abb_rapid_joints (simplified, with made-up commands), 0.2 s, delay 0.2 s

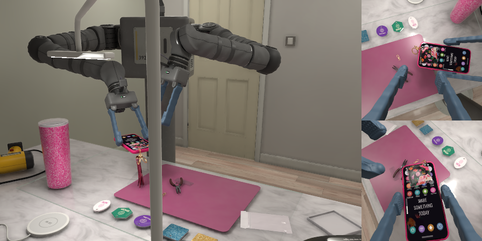R joints 83 24 -102 105 66 -59 -112, 565 66 137, 44 43 -79, 70 -71 0, 80. L joints 71 45 -66 106 -134 97 -19, 577 160 211, 26 -27 -93, -72 -70 0, 59. Camera 1478 416 446, -95 -20 -25, -21 98 0
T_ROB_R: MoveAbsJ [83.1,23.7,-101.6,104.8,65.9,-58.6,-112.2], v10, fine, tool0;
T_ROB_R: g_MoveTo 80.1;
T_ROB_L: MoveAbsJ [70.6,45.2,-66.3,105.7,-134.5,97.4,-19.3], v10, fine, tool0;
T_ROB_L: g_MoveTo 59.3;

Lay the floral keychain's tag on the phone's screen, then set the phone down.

T_ROB_R: MoveAbsJ [83.2,23.7,-101.6,105.0,65.8,-58.8,-112.1], v10, fine, tool0;
T_ROB_R: g_MoveTo 70.2;
T_ROB_L: MoveAbsJ [63.8,54.8,-58.3,114.3,-130.9,90.2,-18.6], v200, fine, tool0;
T_ROB_L: g_MoveTo 124.0;
